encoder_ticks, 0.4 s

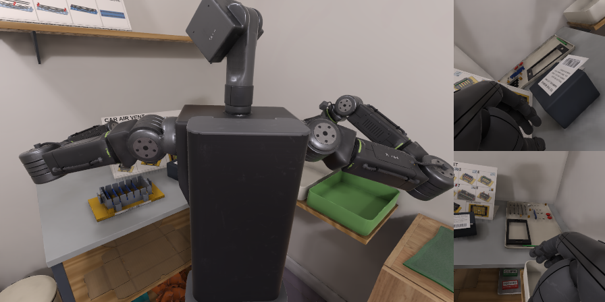R joints -40 67 65 141 105 -72 35, 324 -268 286, -11 51 -85, 98 18 -2, 81, tips 13 -10 103, 18 89 104, 3 90 105, -11 90 102, -24 88 86. L joints 6 73 -10 103 106 -49 -42, 480 343 129, 14 -19 -97, -68 69 -24, 11, tips 12 -27 105, 20 -52 106, 6 -51 105, -8 -34 55, -18 -33 50. Torso joints 716. Base. Camera -472 59 578, 92 -7 -40, -6 -100 4
1588,2811,2789,3649,3246,1229,2445,81,13,-10,103,18,89,104,3,90,105,-11,90,102,-24,88,86,2117,2882,1932,3219,3253,1490,1569,11,12,-27,105,20,-52,106,6,-51,105,-8,-34,55,-18,-33,50,716,0,0,2048

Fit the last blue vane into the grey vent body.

1588,2811,2789,3648,3247,1229,2445,81,13,-10,103,18,89,104,3,89,105,-11,90,102,-24,88,86,2172,2860,1893,3218,3203,1500,1626,11,12,-28,105,20,-52,106,6,-50,105,-8,-34,55,-18,-32,51,716,0,0,2048
